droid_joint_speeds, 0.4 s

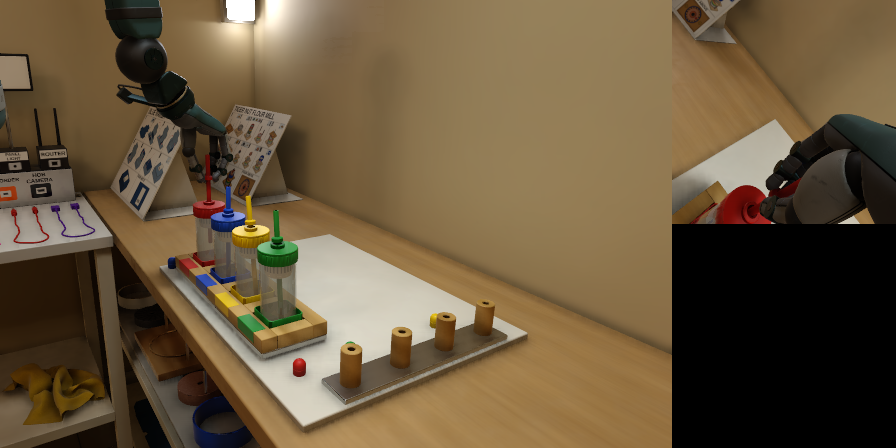R joints -16 36 139 -33 1, 461 128 214, 3 2 -100, 97 25 3, 7, tips 16 35 124, 22 55 125, 4 58 125. Torso joints 829. Base. Camera 137 -797 418, 53 80 -30, 84 -55 2

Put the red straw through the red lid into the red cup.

[0.00, 0.27, -0.08, -0.19, 0.00, 1.00, 0.000, 0.000, 0.000, 0.000, 0.000, 0.000, 0.000, 0.000, 0.000, 0.000, 0.000, 0.000, 0.000]
